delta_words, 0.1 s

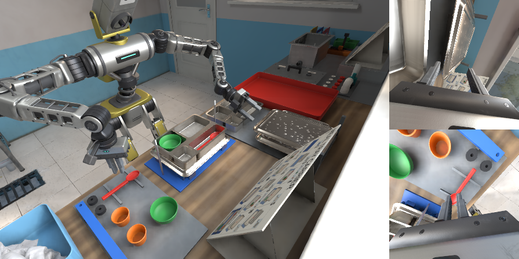R -294 521 480, 0 100 1, -100 0 -5, 13. L 241 552 814, 68 38 -62, 28 -92 -25, 64. Base. Camera 1448, -4 61 79, 100 7 0

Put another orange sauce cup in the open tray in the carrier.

R right 3 down 5 near 54 tipaway 0 L right 0 tipaway 0 B500500500
